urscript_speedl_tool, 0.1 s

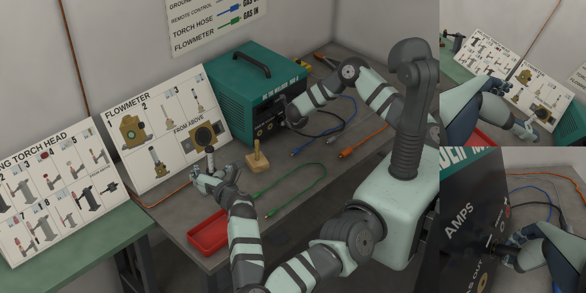R 169 1257 1603, -56 64 53, 81 30 50, 14, tips 9 27 103, 19 53 105, 4 55 106, -8 36 47. L -75 1026 1127, 15 23 96, 98 -12 -13, 81, tips 13 10 103, 18 -89 104, 3 -89 105, -11 -90 102. Base. Camera 1322, -4 65 76, 100 6 0

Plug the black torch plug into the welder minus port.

speedl(in_tool([0.005, 0.008, -0.001, 0.00, 0.00, 0.00]), a=5) # right
rq_move(254) # right
set_thumb([0.000, 0.000, 0.000]) # right
set_index([0.000, 0.000, 0.000]) # right
set_middle([0.000, 0.000, 0.000]) # right
set_ring([0.000, 0.000, 0.000]) # right
speedl(in_tool([0.000, 0.000, 0.000, 0.00, 0.00, 0.00]), a=5) # left
rq_move(0) # left
set_thumb([0.000, 0.000, 0.000]) # left
set_index([0.000, 0.000, 0.000]) # left
set_middle([0.000, 0.000, 0.000]) # left
set_ring([0.000, 0.000, 0.000]) # left
set_base([0.000, 0.000, 0.00])
